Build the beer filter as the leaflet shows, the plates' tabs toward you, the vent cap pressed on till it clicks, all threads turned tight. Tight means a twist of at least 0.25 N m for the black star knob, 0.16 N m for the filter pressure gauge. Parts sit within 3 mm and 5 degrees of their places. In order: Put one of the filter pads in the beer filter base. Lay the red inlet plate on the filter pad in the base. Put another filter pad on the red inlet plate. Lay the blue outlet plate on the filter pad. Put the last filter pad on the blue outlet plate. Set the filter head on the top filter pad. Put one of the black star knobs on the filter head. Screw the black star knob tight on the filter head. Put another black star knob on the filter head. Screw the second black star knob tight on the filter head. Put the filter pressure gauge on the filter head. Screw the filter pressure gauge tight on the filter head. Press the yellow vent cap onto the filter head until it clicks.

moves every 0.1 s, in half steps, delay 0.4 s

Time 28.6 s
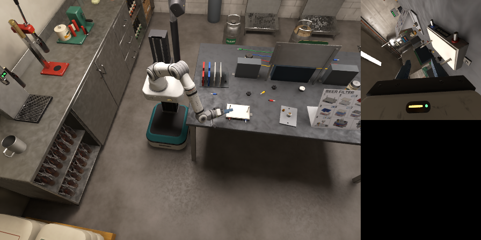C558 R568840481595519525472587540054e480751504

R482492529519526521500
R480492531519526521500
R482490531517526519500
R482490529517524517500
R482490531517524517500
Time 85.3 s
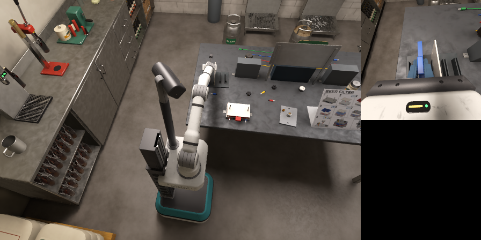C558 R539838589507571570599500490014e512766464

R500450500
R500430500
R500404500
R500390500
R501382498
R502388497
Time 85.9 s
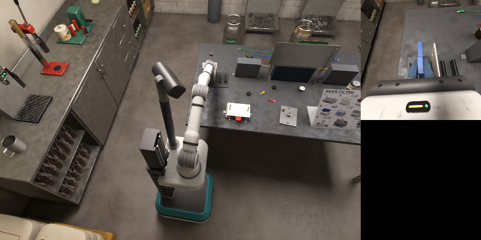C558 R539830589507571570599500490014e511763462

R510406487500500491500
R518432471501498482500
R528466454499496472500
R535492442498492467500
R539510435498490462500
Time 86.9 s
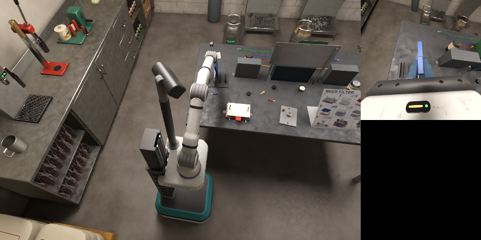C558 R548802574524566571595470496014e509743446

R538516432502480467500
R538518432502478467500
R537518429501476469500
R538518427501476469500
R539518426503474470500
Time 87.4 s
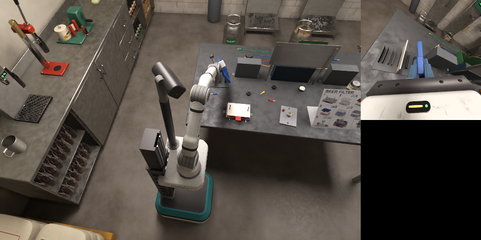C558 R558806557531556577581442510014e510734434

R539520426504474472500
R540520424505474475500
R540520424505474478500
R537520425507472479500
R537520425508472482500
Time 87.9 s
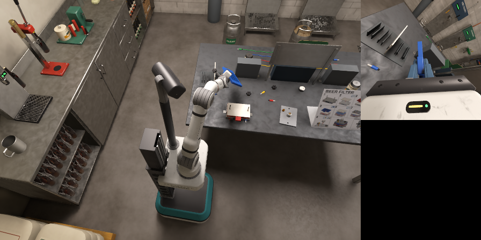C558 R567811539527546584559423524014e515729425

R537520425510474483500
R537520425510474485500
R535520424512474486500
R535522424513472489500
R535520424515472490500
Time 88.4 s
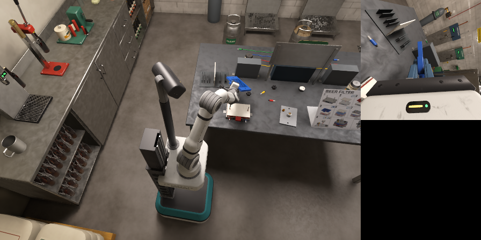C558 R576816520513537592538412530014e524730418

R535520424514472492500
R535518424517472491500
R534518423518470492500
R535518424520470493500
R535518424522468494500
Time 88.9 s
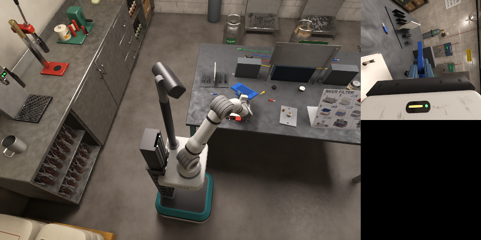C558 R585822501493526596522406527014e540735412

R533518424523468492500
R530518425521468491500
R528518429519468490500
R527516435518468492500
R523514446516474493500
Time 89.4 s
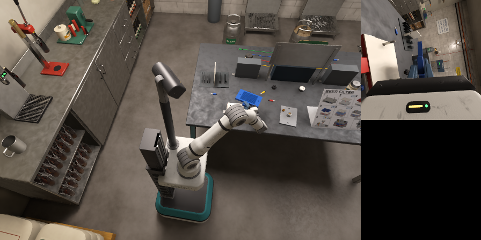C558 R593826482468511594510402515014e559748406

R515510460513480493500
R506504476507488495500
R504502489505492498500
hold
R501500498
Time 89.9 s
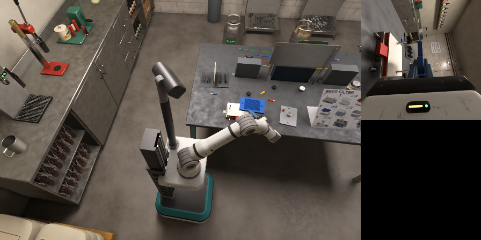C558 R600830466446501584501400502014e571761401

hold
hold
hold
hold
R500498500503500499500
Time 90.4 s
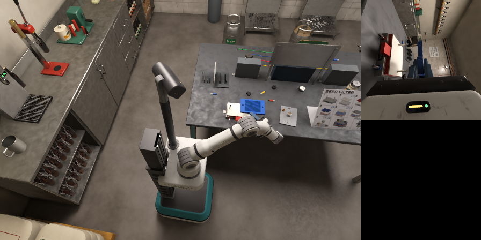C558 R600831465443500582500400500014e572763401

hold
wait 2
R489502508
R476508519
R455516532
R439524544
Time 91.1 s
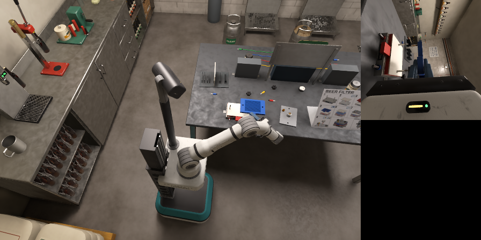C558 R600831465443500582500400500014e572763401

R431530551
R431532551
R450538536
R473544519
R491538504
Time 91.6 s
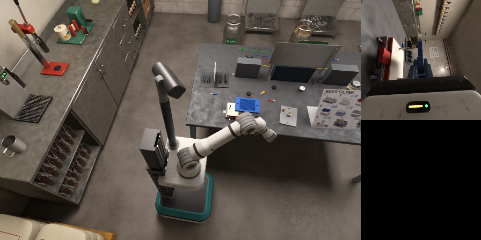C558 R589836473443500582500400500014e570762407

R497526501
R498518499
R500520500
R501522498
R500520500
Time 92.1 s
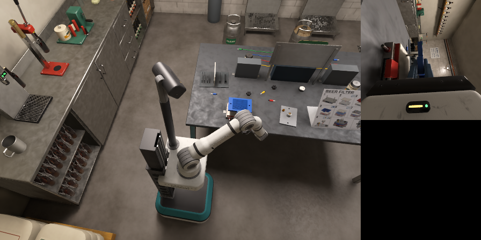C558 R582845478443500582500400500014e570766412

R500514500
R500508500
hold
hold
hold
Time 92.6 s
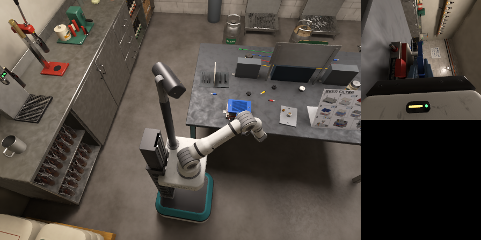C558 R582850478443500582500400500014e572770413

R500506500495500502500
R500512500489500503500
R500510500487500502500
R500508500490500501510
R499504502493500501503
R500502500
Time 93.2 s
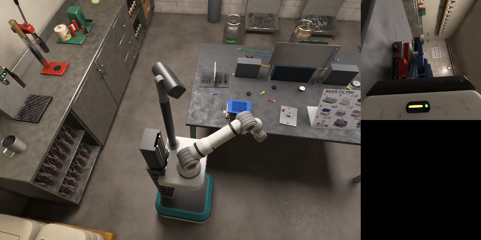C558 R582852478443502582501400504014e573770413

R502498497
R505498491
R507498488
R510500485502500501512
R510500485
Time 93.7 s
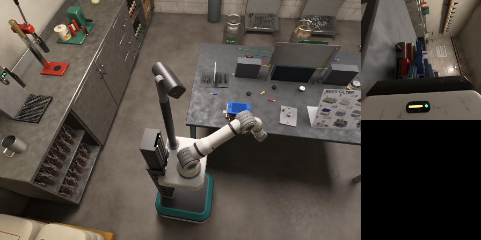C558 R582853478443507582502400510017e572769413

R511500483
R511498483
R510500483
R509500489
R503498495
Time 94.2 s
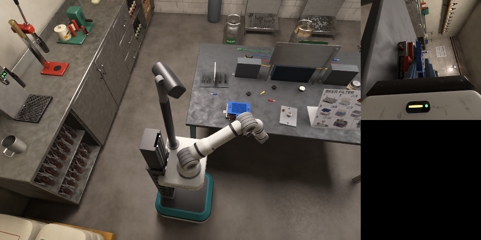C558 R585853475443506582502400509028e573770411

hold
hold
R504500493
R510500485
R520498472
R527492460500500500515
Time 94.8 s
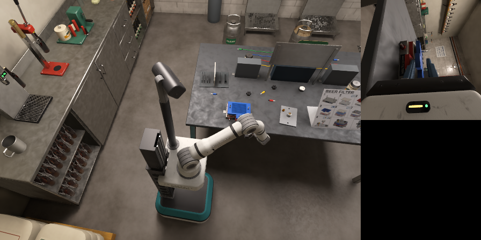C558 R586853473443506582502400509029e574770409

R530468457498502499500
R528446465498506499500
R514440499495518502500
R499452531491530504500
R487462557486536504500
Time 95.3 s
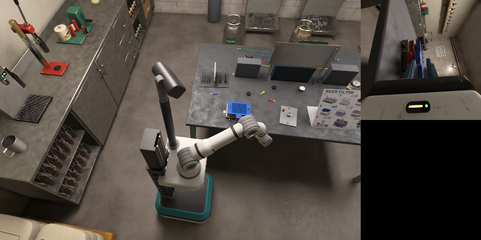C558 R590852466443506582502400509029e575770404

R484466562486538501500
R485468565486538501500
R485470565485536503500
R482472565485536503500
R480472565485534503500
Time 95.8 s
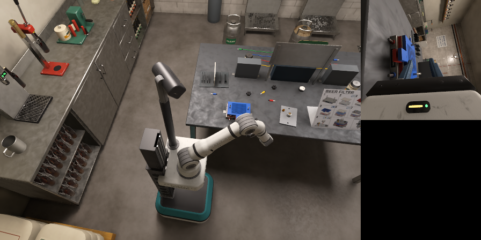C558 R592840471462512592506401515044e565754403

R481474563485532503500
R483474564486532504500
R481476563486530504500
R478476564488530505500
R479476562489528508500
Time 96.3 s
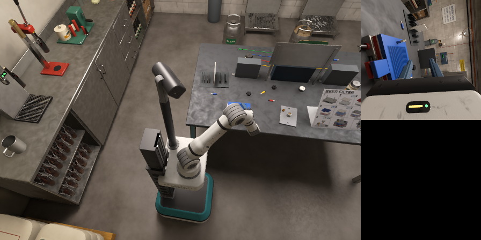C558 R588832487491524597515404525044e547739410

R479478562491528509500
R479478562491528511500
R478478564491528511500
R478478564492526514500
R478480561495526518500
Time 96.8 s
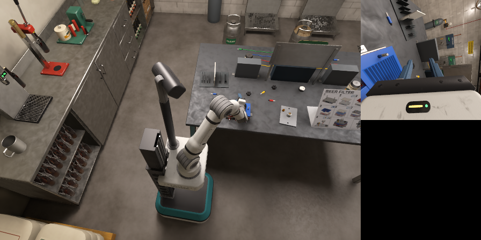C558 R583827503514534593527408530044e531731415

R478482561496526520500
R477482563497526521500
R475484562496526523500
R475486562496526528500
R473486561499524531500
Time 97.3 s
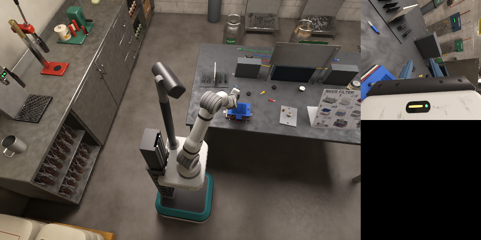C558 R577822519530542586545415526044e520729420

R476486560500524532500
R475490557500522532500
R475490557499520534500
R474492554501518535500
R475492553501518535500
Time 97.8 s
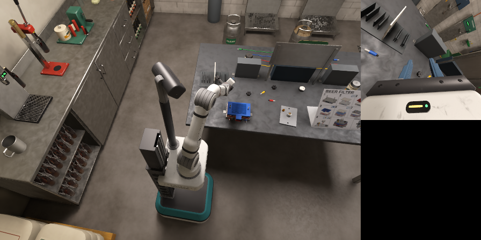C558 R571818534536552577569429516044e514730426

R474494552501516535500
R474494552502514538500
R474496552502512538500
R474496552502510538500
R475496550502510538500
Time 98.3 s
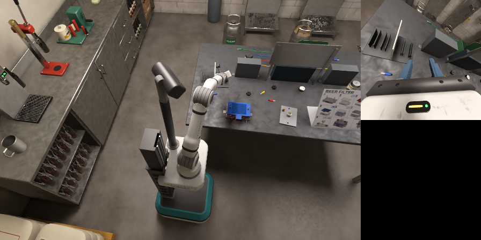C558 R565816548532563571588453502044e513735434

R477498546503508536500
R481500538502506529500
R484500528504504523500
R490500517501502514500
R495500509500500509500
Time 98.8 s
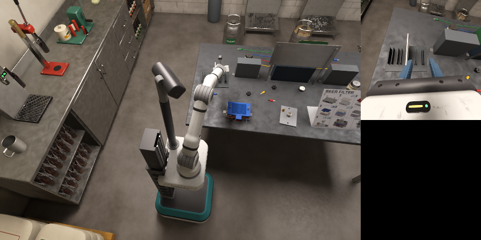C558 R559815561517570570598484492044e515741442

hold
hold
R500500500
hold
hold
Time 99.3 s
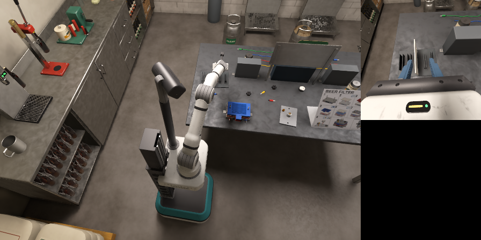C558 R556815566508571570599500490044e517744445

hold
R497508510502500501486
R493522521
R486546542
R482562557
R479570566
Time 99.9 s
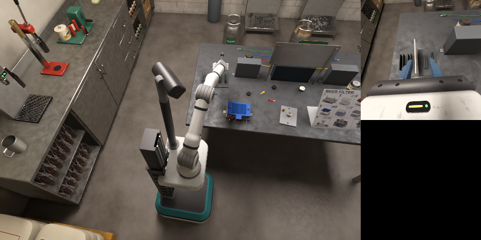C558 R556815567508571570599500490044e517745445

R481568563502502501500
R486560550
R494552536
R499546527
R502544522
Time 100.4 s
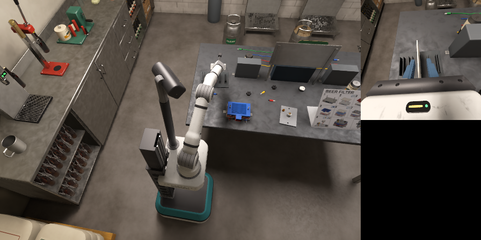C558 R552828579507571570599500490030e517758457

R503538520
R503530515
R501518510
R500512504
hold
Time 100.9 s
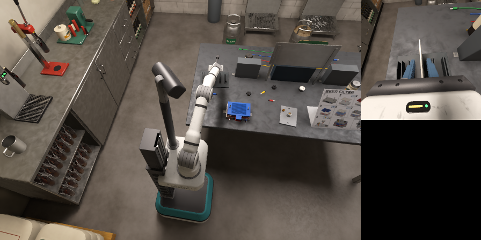C558 R551841587508571571599501489030e518770464

hold
hold
R500498500500500500470
hold
hold
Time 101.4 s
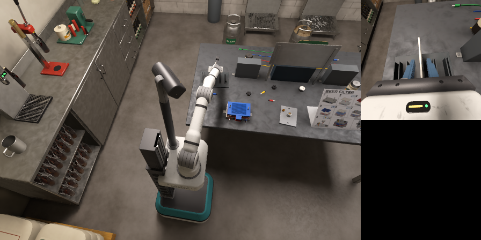C558 R551845589508570571599501489030e518773465

hold
hold
hold
hold
hold
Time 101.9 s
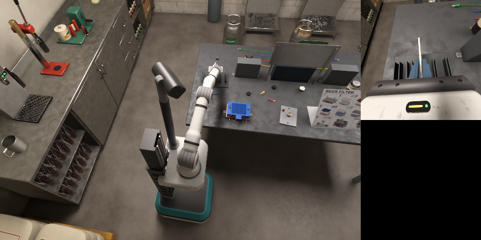C558 R551845589508570571599501489004e518773465

R500490500
R500476500
R500450500
R501434498
R505422491498498495500
R511424481500498488500
R520450461497496476500
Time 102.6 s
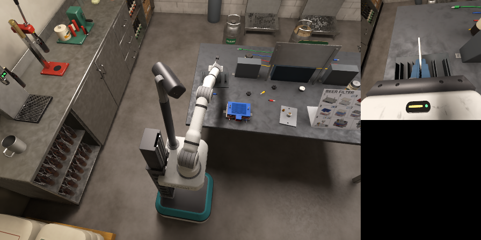C558 R551840589508570571599501489003e518771464

R529482443498494467500
R534502434496490461500
R534504434499488461500
R531502435499486461500
R530502434498484462500
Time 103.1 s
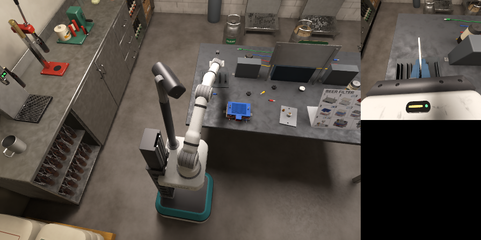C558 R555826582516569570599486492003e516759458

R531502432500482463500
R533502432502482464500
R534502430502480467500
R534502430502478467500
R534502427502476467500
